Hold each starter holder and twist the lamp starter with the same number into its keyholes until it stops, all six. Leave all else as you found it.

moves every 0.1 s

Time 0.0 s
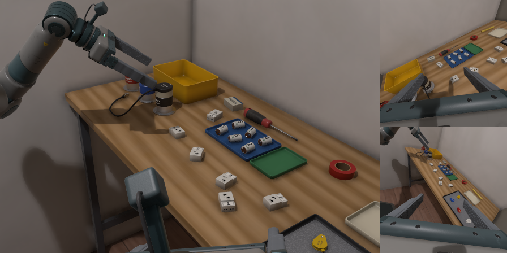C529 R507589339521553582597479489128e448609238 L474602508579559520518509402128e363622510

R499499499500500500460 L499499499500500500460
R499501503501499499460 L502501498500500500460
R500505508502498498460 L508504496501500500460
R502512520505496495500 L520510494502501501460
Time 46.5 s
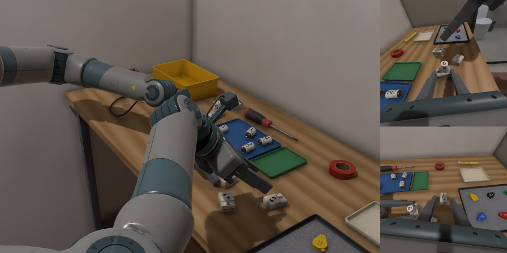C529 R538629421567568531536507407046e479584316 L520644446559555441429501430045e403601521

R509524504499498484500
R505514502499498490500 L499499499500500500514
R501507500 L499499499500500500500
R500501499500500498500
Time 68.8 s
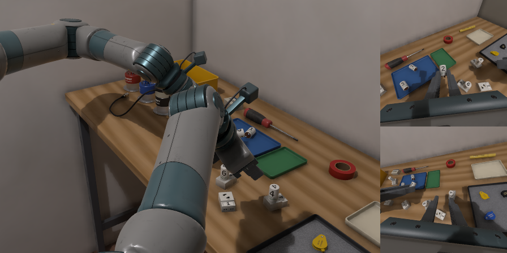C529 R532619422545574550544531415034e480581306 L527626465571571500509491401020e417582522

R481479498508495518500 L482484473500524491500
R480481499508495518500 L481485473500524491500
R480482499507494518500 L481486473499523491500
R480483499507494517500 L481488473499523491500
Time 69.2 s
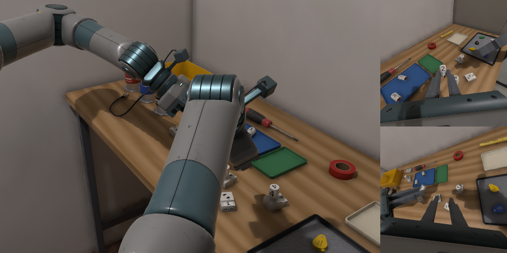C529 R526613421526576559540547422034e480580303 L521622456575563480480492402020e407573526

R481484499507494517500 L482489474500523491500
R482486500508494517500 L482490474500523491500
R482488500508494518500 L483491475500523491500
R483490501507494518500 L484492476500523492500
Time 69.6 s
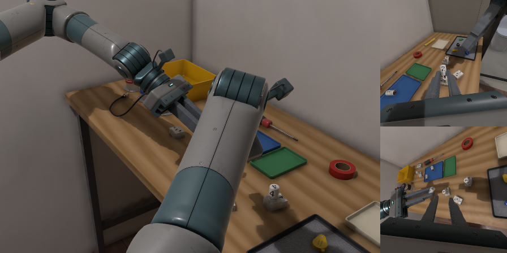C529 R519608422503573568533563430034e480582303 L515618446572554457451496413020e401567527

R484491501507495517500 L485492478500523492500
R487493502506495515500 L487493482500520492500
R489494502506496514500 L489494485500518492500
R490496502505496513500 L491495486500517493500
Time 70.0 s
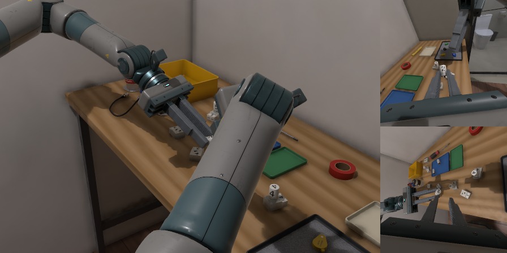C529 R515606422486567573525573437034e479586305 L511616441565548441432501426020e398564527

R491497501505496512500 L492497488500516493500
R492498502505496512500 L492497488500516494500
R493499503505496511500 L493497489500516493500
R492502506505497511500 L493496489500518493500
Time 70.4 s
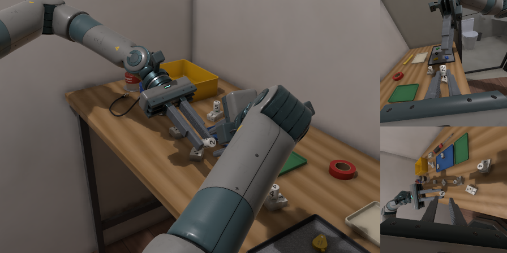C529 R513606424474560575517580442034e479588309 L508616437556544430420506440020e399566527

R492504508504498509500 L494496491500518493500
R493505509 L495496493500515494500
R494504508501499503500 L497496495500510495500
hold
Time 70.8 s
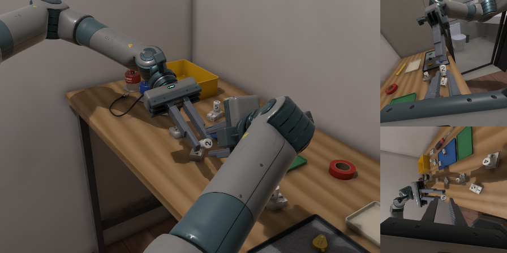C529 R511608427469556577512582444034e478591312 L507615435547540421412512454020e402569527

hold
hold
R498499500
R498501502
R497503505500500500496 L498499499
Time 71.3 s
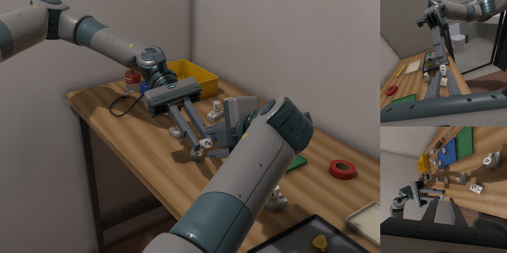C529 R511608427468556576512582444034e478591313 L507615435547540421412512454020e402569527

R495505509
R494507512500500501500
R493508513
R494508511
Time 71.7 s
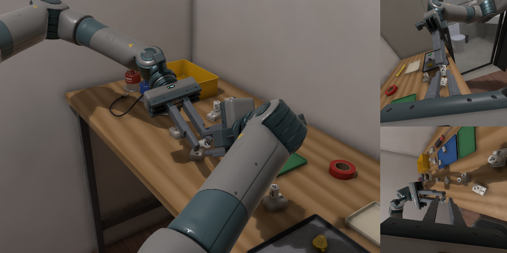C529 R509610431468556576511582444030e477592316 L507615435547540421412512454020e402569527

R495506509
R496504506
hold
R498500501
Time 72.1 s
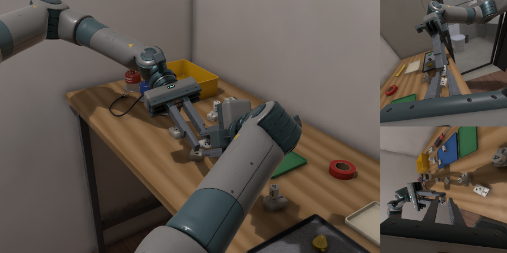C529 R508613434468556576511582444030e476593318 L507615435547540421412512454020e402569527

hold
R498499499500500500471
hold
hold
hold
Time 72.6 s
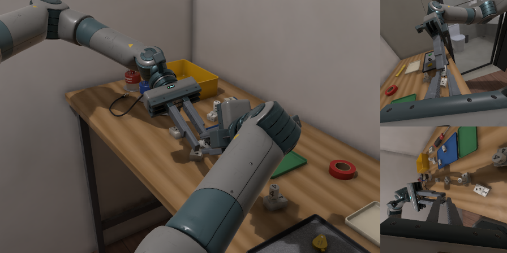C529 R508613434468556576511582444020e476593318 L507615435546540421412512454020e402569527

hold
hold
L499499499500500500513
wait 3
L499499501
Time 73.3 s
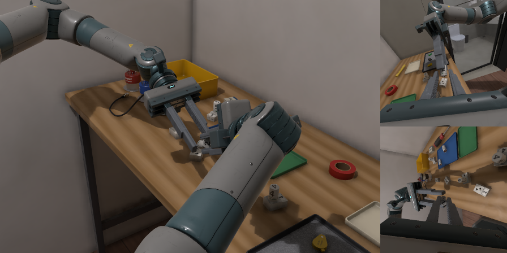C529 R508613434468556576511582444020e476593318 L507615435546540421412512454033e402569527

L497500504
L495501510500499500527
L493502517500497500500
R500498499500500498500 L493503524499493500500
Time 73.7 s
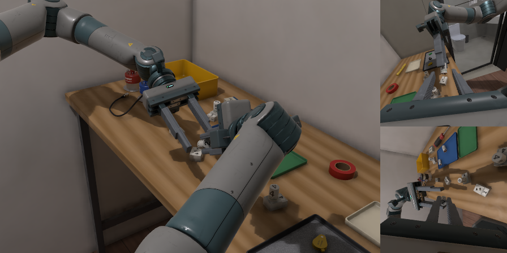C529 R508613434468556576511582444020e476593318 L506616438547540421412512453060e400567527

R501497498500499495500 L495503528498487501500
R504496496499499492500 L499503530498482502500
R506495494498498490500 L502503529498479502500
R509494493498498488500 L503502529498477502500
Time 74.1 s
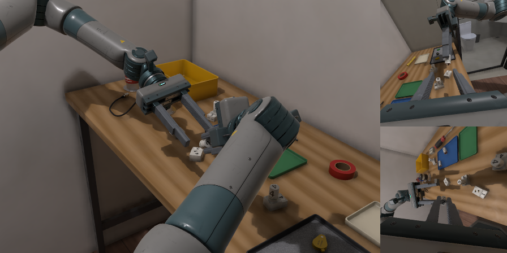C529 R509612433471559575518581444020e477592317 L506617448560539430422510438060e393559528

R512493492498498487500 L503503528497476502500
R514492491498498487500 L502503529497476502500
R516490489498498487500 L501504529497476502500
R517489488498497487500 L500504529498476502500
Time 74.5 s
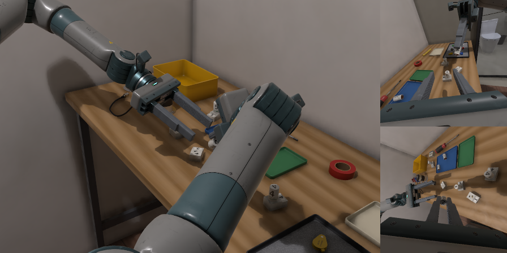C529 R514610430478565573531576442020e478587315 L507618458576539448442505419060e386558528

R518489487498497487500 L499504529498476502500e484509501
R519489487498498487500 L498503529498476501500e489505500
R519489487498498487500 L498503530497476501500e493504500
R519489487498498487500 L497504531497476502500
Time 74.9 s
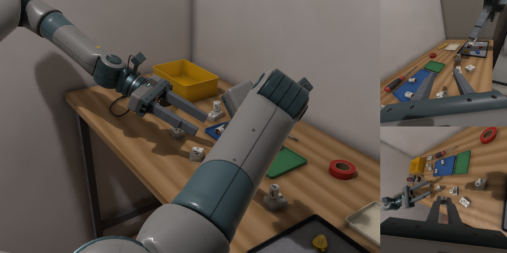C529 R521606426486569571543569442020e479582313 L507620468587539470466502406060e381560528

R519488487498498487500 L495504533497476502500
R519489487497498487500 L493506534498477503500
R518490488497498487500 L491507536498476503500
R516490489498497487500 L489508537498476504500
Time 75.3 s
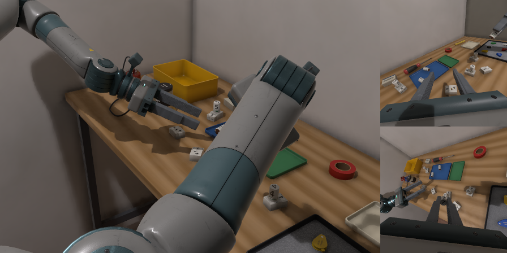C529 R527603423494572569554561441020e480577311 L506622478591541490490498401060e379560528

R514492490498497487500 L486510538498476505500
R512492491498498487500 L482512539499477506500
R509494493498498487500 L476514539499477507500
R507495494498498489500 L470518535500478508500
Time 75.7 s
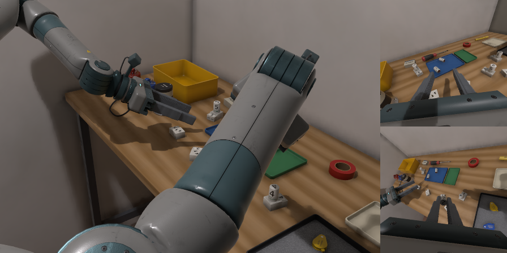C529 R532601419504575567565549441020e481574309 L500627494586547517521497402060e379559528

R504496496499498491500 L464522526499479509500
R502497497 L464523516500482509500
L469520507500486508500
R500499499500500499500 L478513501500491505500
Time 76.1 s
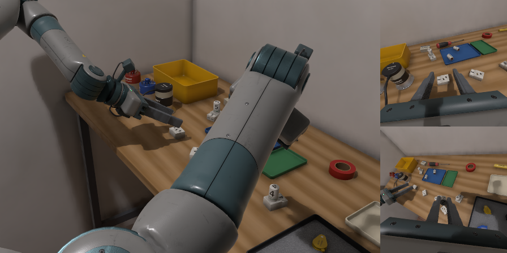C529 R534600419509575566569543442020e481574307 L489634501576555534542499409060e380559528

L488507499500495503500
hold
R498498499
hold
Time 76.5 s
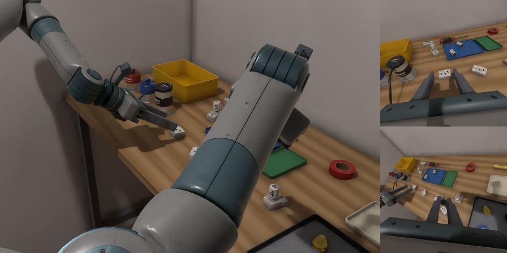C529 R534600419509575566569542442020e481574307 L486636501573558537546500411060e381560528

L499498499
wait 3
L499498499
hold
hold
L501502500
L503506500
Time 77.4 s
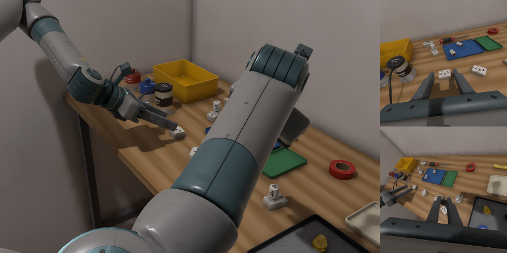C529 R534600419509575566569542442020e481574307 L486636501573557537546500411060e381560528

L506512501
L507516502
L507517502
L505515503
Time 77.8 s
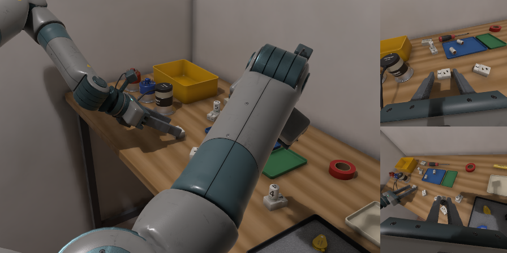C529 R534600419509575566569542442020e481574307 L489642502573557537546500411060e385562528

L503511501
L501507501
L500503500
L500501499
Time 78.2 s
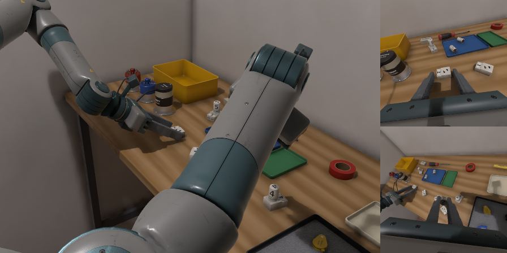C529 R534600419509575566569542442020e481574307 L489645502573557537546500411060e387563528

hold
L500499499500500500460
L499498499500500500460
L499498499500500500460
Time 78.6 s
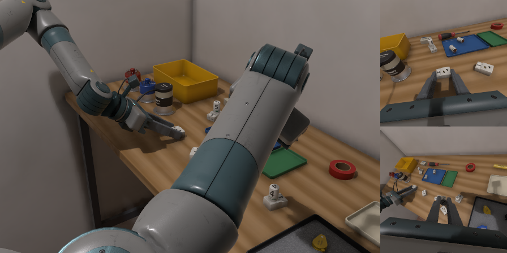C529 R534600419509575566569542442020e481574307 L490645502573558537546500411045e388563528

L499498499500500499490
L499499499500500499490
L499499500500500500490
hold
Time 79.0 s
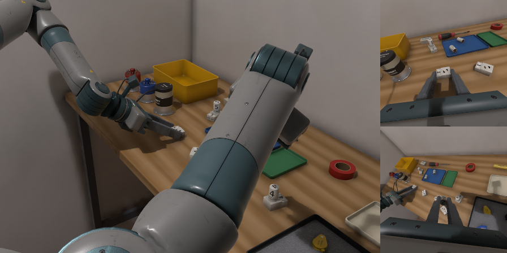C529 R534600419509575566569542442020e481574307 L490645502573557537546500411045e388563528

hold
hold
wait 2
L499493496502501499500
R498499500500500499500 L501487493503502499500
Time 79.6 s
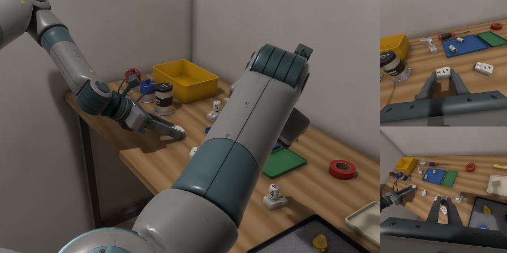C529 R534600419509575566569542442020e481574307 L490644502573557537545501411045e388563528

R497499500499500498500 L504477484507505499500
R496500500499499497500 L509469475510508500500
R495500500498499496500 L517466464513511500500
R495501501498499495500 L523467456515512499500
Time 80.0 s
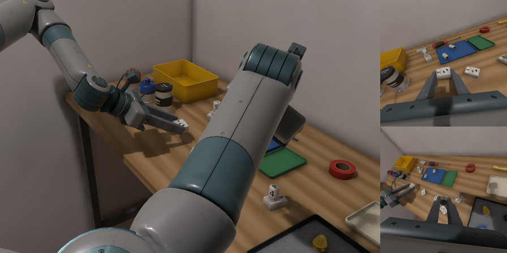C529 R533600419511575565571540442020e481574307 L492636495576554537538509408045e390564528

R494502502498499495500 L529472451515512499500
R493503503499499495500 L532476448514511499500
R493504503499499496500 L534480447513511499500e562525486
R492504503499499496500 L535482445513510499500
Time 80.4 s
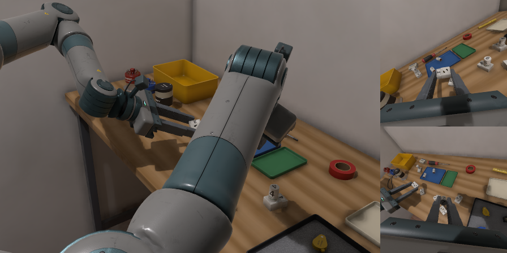C529 R531602420515576563574534442020e481574306 L503628478581547534526524406045e407573526

R492504503498499496500 L535484445513510499500
R492504504498499495500 L536486445513510499500
R494505505498499495500 L536488445513511499500
R494506505498499495500 L536489446514512499500
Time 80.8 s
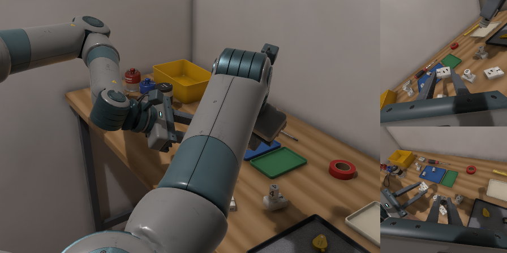C529 R529604422519577562576528442020e481574306 L517623458586541530513540409045e430580517

R495506506499499496500 L535490447515512499500
R496507506499499496500 L534491450515513499500
R498509508499499497500 L529493457515513499500
R500510508499500497500 L523495465514512499500
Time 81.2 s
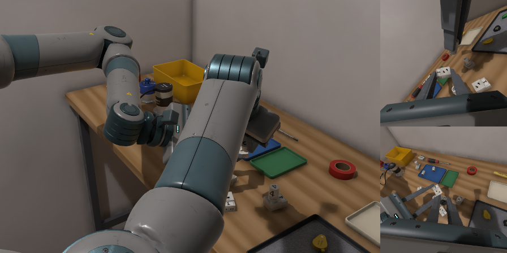C529 R528607424521577561578524442020e481575307 L528620442590535524501556417045e446584507

R501509508 L514496477511509499500
R501507506 L507498486507506499500
R500504503 L503498493
hold
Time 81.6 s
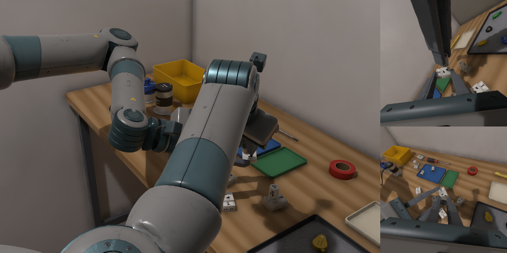C529 R529610427522577560578523442020e480576310 L531620437592532521496563422045e450584504

L499498498500501500500
hold
R499499499
hold
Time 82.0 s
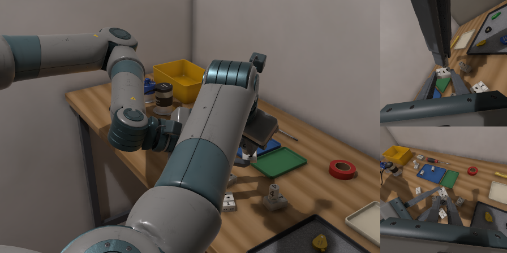C529 R529610427522577560578523442020e480576310 L531620437592533520495562422045e449584504

R500501500
R501503503
R502507506
R502509509499501499500
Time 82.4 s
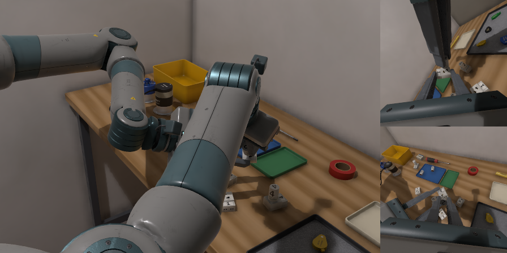C529 R530611428522577560578523442020e480577311 L531620437592533520495562422045e449584504

R502510509
R502508507
R501505504501501500500
R501503502501502501500
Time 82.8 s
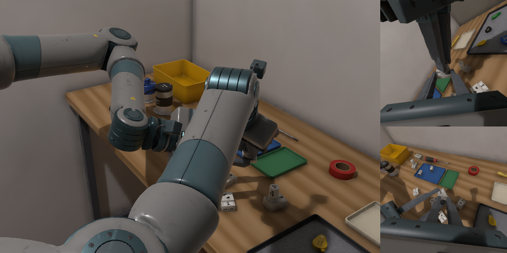C529 R531615431523577560578522441020e480578314 L531620437592533520495562422045e449584504

R500502502501503502500
R500502502501504503500
hold
R499502502501503502500
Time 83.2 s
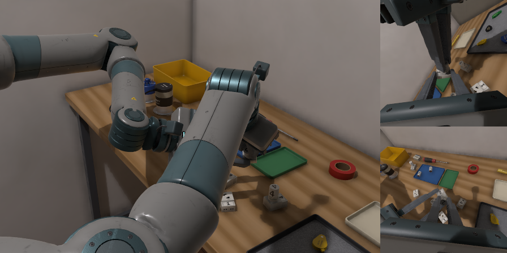C529 R531615431523577559575525438020e480578315 L531621438592533521495563422045e449584504

R499502501501502501500
hold
hold
hold
R499501501500498499500
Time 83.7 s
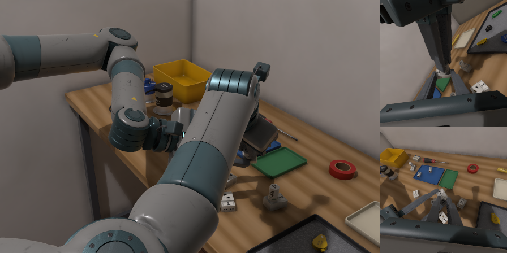C529 R531615431523577560574526438020e480579315 L531621438592533521495563422045e449584504

R499500502500496498500
R498501501500499499500
R498500500501502502500
R498500499500501500500
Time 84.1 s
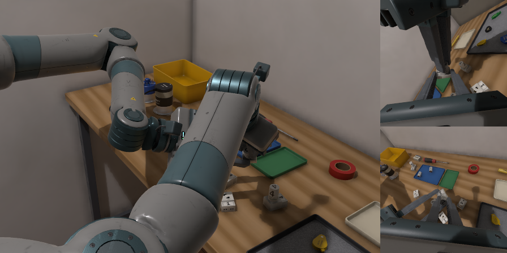C529 R531615432523577560575526439020e480579316 L531620437592533520495563422045e449584504

R499501499500498498500
R499501499500499499500
R500501499501502502500
R500500500500501501500
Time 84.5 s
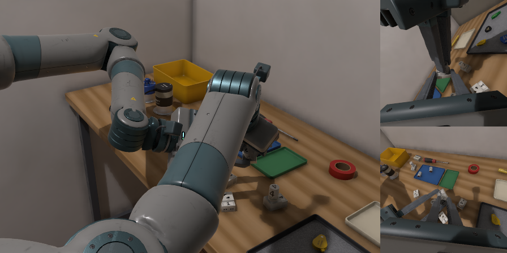C529 R531616432522577560574527438020e480579315 L531620437592533520495563422045e449584504

R500499500499498498500
R499499500500499499500
R499499500501503501500
R498500500501502500500
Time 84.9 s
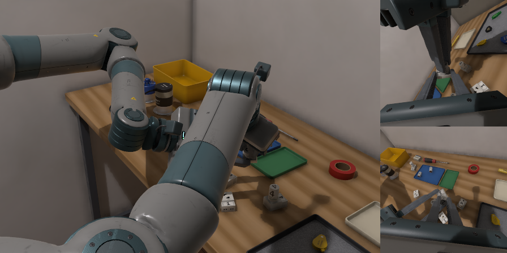C529 R531615432523577560574527438020e480579316 L532620437592533521495563422045e449584504

R498500500499498498500
R498500500499497498500
R499500500500500500500
hold
